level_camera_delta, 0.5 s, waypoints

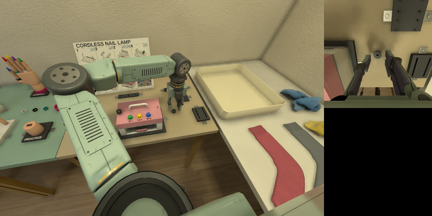R 68 498 451, 0 100 0, 98 0 18, 38. Base. Camera 545, 0 75 66, 100 0 0

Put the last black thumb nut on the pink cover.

R499526500 B500500500
